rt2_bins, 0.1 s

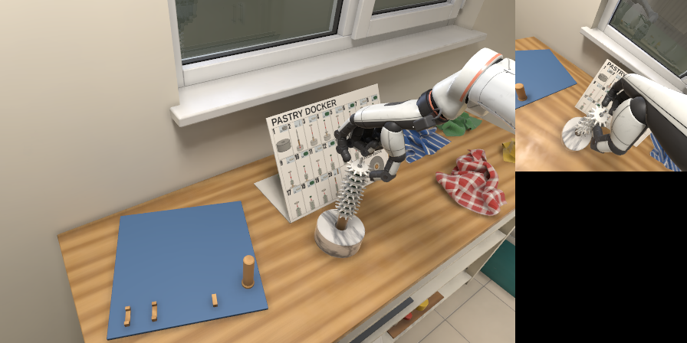R 628 -231 251, -1 9 -100, 95 31 2, 34, tips 21 29 161, 22 105 163, 9 62 105, -14 59 92, -30 56 84. Base. Camera 165 193 725, 71 -28 -65, -33 -94 4

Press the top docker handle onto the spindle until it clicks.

0 128 127 129 128 128 128 192 128 128 128 128 128 128 128 128 128 128 128 128 128 128 128 128 128 128
